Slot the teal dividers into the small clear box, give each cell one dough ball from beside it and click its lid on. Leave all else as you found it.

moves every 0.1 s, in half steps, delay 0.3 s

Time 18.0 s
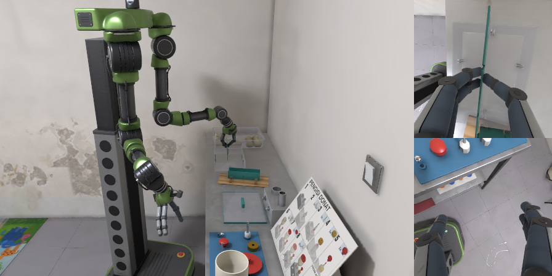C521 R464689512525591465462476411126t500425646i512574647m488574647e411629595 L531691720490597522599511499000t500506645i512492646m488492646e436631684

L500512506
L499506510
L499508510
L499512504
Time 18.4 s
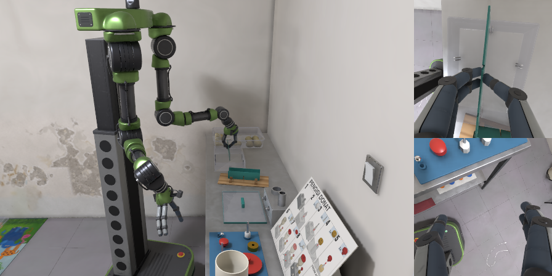C521 R464689512524591465462476411126t500425646i512574647m488574647e411629595 L533693720489598518599511501000t500506645i512492646m488492646e439631685

L497518500
L499520499
L499516499
Lt500481490i500519490m500519490
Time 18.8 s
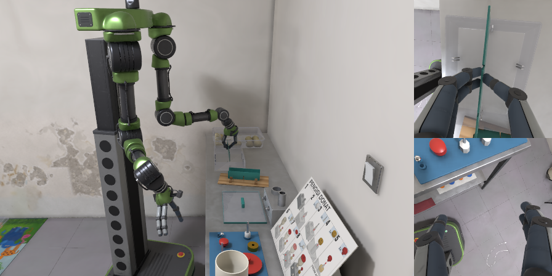C521 R464689512525591465462476411126t500425646i512574647m488574647e411629595 L533695721489598518599511501000t500506645i512492646m488492646e439631685

L500504500
L503502500501500499500
L506502500
L507502499
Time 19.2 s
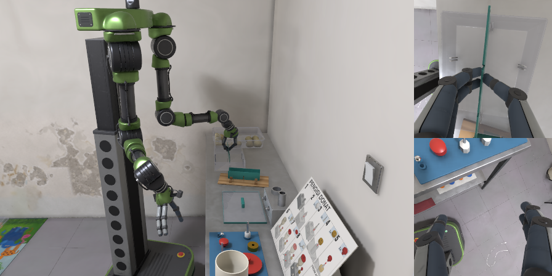C521 R464689512524591465462476411126t500425646i512574647m488574647e411629595 L533697721489598518599511501000t500506645i512492646m488492646e439631685

L503502500503500500500
L496502499
L489502500
L489502500
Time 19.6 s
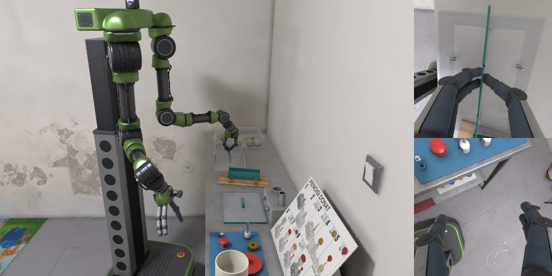C521 R464689512525591465462476411126t500425646i512574647m488574647e411629595 L534698720490598519599510501000t500506645i512492646m488492646e440631685

L494502500
L501502501
L506502500
L507502501
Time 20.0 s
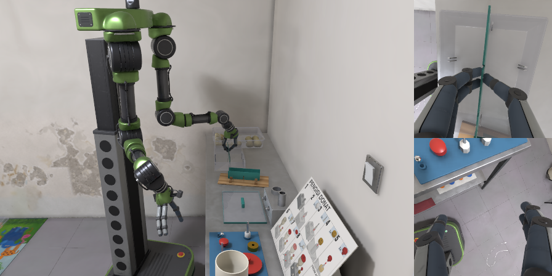C521 R464689512525591465462476411126t500425646i512574647m488574647e411629595 L533698720490597520599510501000t500506645i512492646m488492646e439631685

L503500500
L496500499
L490500499
L489500500
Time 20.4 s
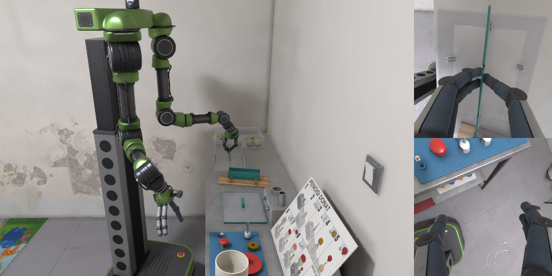C521 R464689512524591465462476411126t500425646i512574647m488574647e411629595 L534699721490597520599510501000t500506645i512492646m488492646e440631685

L494500500
L501500501
L506500500
L507500501
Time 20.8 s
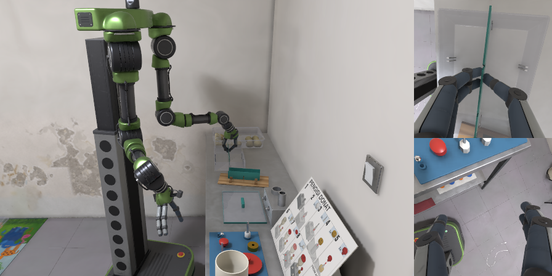C521 R464689512525591465462476411126t500425646i512574647m488574647e411629595 L533699720490597520599510501000t500506645i512492646m488492646e439631685

L503500500
L496500499
L492500500503500500500
L492500500
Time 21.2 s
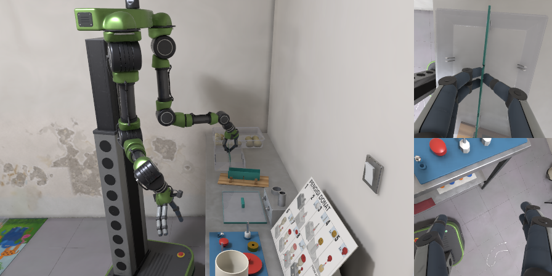C521 R464689512524591465462476411126t500425646i512574647m488574647e411629595 L534699720490597520599510501000t500506645i512492646m488492646e440631685

hold
L500500500
hold
hold
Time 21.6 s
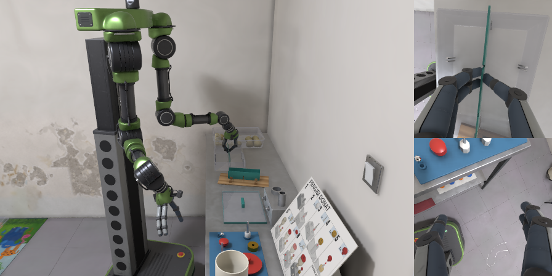C521 R464689512525591465462476411126t500425646i512574647m488574647e411629595 L533699720490597521599511501000t500506645i512492646m488492646e440631685

hold
hold
hold
hold
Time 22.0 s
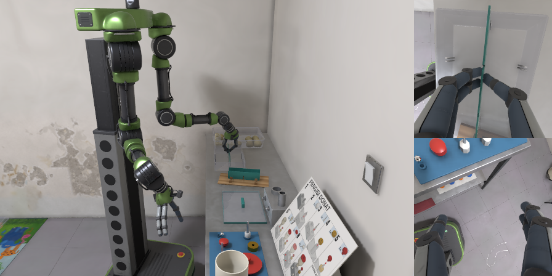C521 R464689512525591465462476411126t500425646i512574647m488574647e411629595 L534699720489597521599511501000t500506645i512492646m488492646e440631685

hold
L499480499517500500500
L497464497530500499500
L499454496530500499500
L497458497
L497472500
L497484500
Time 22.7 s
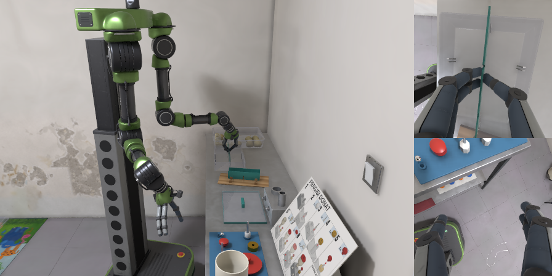C521 R464689512524591465462476411126t500425646i512574647m488574647e411629595 L534696720490595531599510502000t500506645i512492646m488492646e438631685

hold
hold
hold
L500498503499500501500
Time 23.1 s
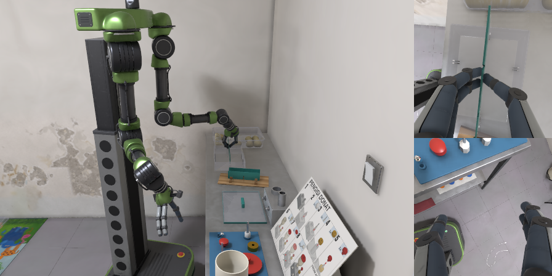C521 R464689512525591465462476411126t500425646i512574647m488574647e411629595 L534692720490593535599510502000t500506645i512492646m488492646e437631685

L501498507
L501504507497500500500
L500510506
L499510507
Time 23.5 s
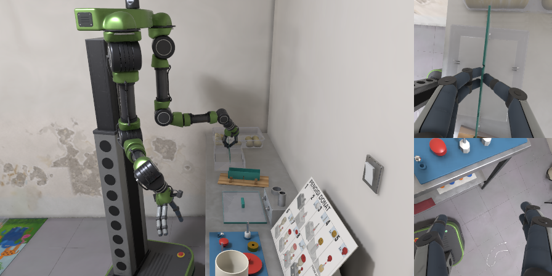C521 R464689512525591465462476411126t500425646i512574647m488574647e411629595 L534691721489593535599510502000t500506645i512492646m488492646e438631685

L499506510
L500506508500500500500t500482491m500519490
L499512504
L497518500
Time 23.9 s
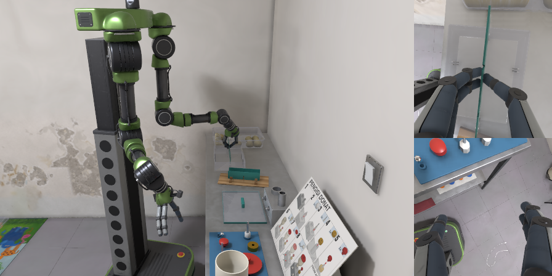C521 R464689512525591465462476411126t500425646i512574647m488574647e411629595 L534693722490593534599510502000t500506645i512492646m488492646e438631685

L497520500
L499516499
hold
L496504499
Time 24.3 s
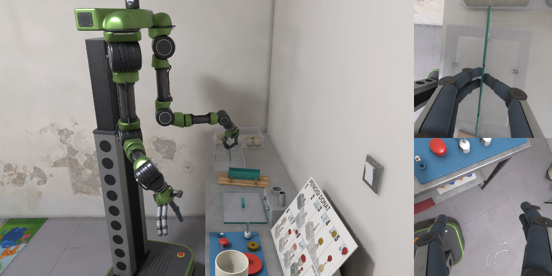C521 R464689512525591465462476411126t500425646i512574647m488574647e411629595 L534696722489593534599511502000t500506645i512492646m488492646e439631685

L492502500
L489502500
L489502500503500500500
L494504500
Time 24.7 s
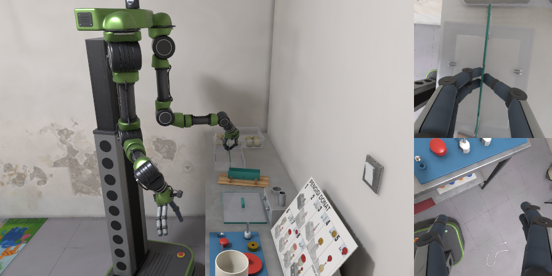C521 R464689512524591465462476411126t500425646i512574647m488574647e411629595 L534697722489593534599510502000t500506645i512492646m488492646e439631685

L500504500
L506504500
L507502499
L503502500
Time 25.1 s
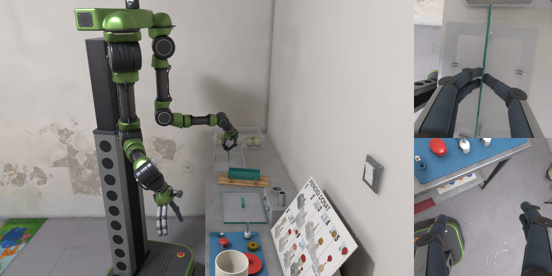C521 R464689512525591465462476411126t500425646i512574647m488574647e411629595 L533698722489593535599511502000t500506645i512492646m488492646e438631685

L497500500
L490500501
L489500500
L494502500
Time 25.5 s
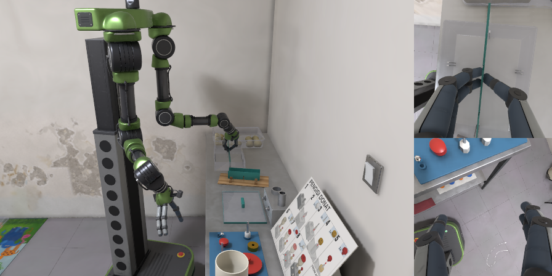C521 R464689512524591465462476411126t500425646i512574647m488574647e411629595 L534698722489593536599511502000t500507645i512492646m488492646e439631685

L500502500
L506502500
L507502501
L501502501500500500500
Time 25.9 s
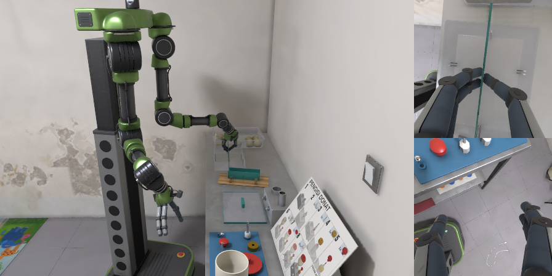C521 R464689512525591465462476411126t500425646i512574647m488574647e411629595 L533698722489593536599510502000t500507645i512493646m488492646e438631685

L496500501
L492500500
L490500499
L494502500
